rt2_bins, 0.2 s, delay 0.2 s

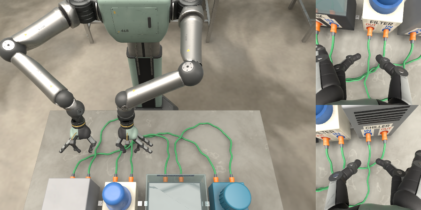R 600 -259 190, 48 0 -88, -1 -100 -1, 36, tips 0 -27 145, 23 103 129, 0 26 146, -23 100 132. L 598 -40 187, 47 1 -88, 2 -100 0, 36, tips 0 28 145, 23 -100 131, 0 -26 147, -23 -103 129. Base. Camera 988 114 1286, -50 -2 -86, -1 100 -1

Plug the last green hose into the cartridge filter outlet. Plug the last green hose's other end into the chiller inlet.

1 128 128 128 128 128 128 184 128 128 128 128 128 128 128 128 128 128 128 128 128 128 128 128 128 128 182 128 128 128 128 128 128 128 128 128 128 128 128 128 128 128
